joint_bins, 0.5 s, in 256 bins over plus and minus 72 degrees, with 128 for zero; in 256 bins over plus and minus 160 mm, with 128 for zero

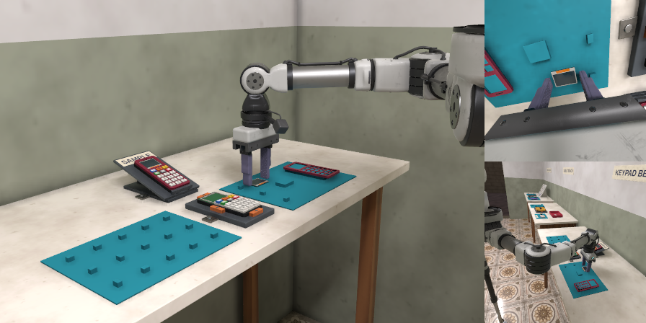R joints 62 90 -92 97 90 -88 -145, 755 -128 20, 0 0 -100, 1 100 0, 53. Torso joints 594. Base. Camera 75 740 386, 61 -74 -29, -77 -64 -1

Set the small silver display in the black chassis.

128 128 127 128 128 129 128 96 131 128 128 128
